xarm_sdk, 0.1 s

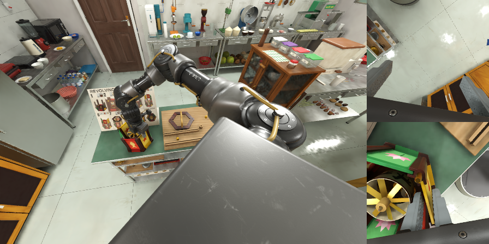R 544 -202 130, 0 0 -100, -98 -21 0, 16. L 483 409 498, 0 0 -100, 0 100 0, 110. Base. Head -49 51. Camera 100 -58 746, 41 -48 -78, -76 -65 0
right.set_servo_cartesian([544.2, -201.8, 129.7, 179.8, 0.0, -78.1])
right.set_gripper_position(125)
left.set_servo_cartesian([483.4, 409.2, 498.2, -180.0, 0.0, -180.0])
left.set_gripper_position(850)
base.move(0.0, 0.0, 0.0)
head.move(-49.4, 51.1)

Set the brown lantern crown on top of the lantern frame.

right.set_servo_cartesian([543.6, -202.4, 147.5, 179.9, 0.0, -78.0])
left.set_servo_cartesian([483.2, 409.1, 498.4, -180.0, 0.0, -180.0])
